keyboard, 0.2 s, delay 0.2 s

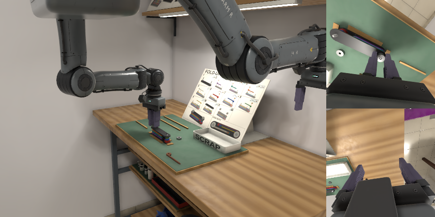R 466 228 780, 0 100 0, 51 0 -86, 94. L -39 387 1111, 0 100 0, -75 0 66, 21. Base. Camera 452, 0 28 96, 100 0 0

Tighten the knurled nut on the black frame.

L> e24 x4
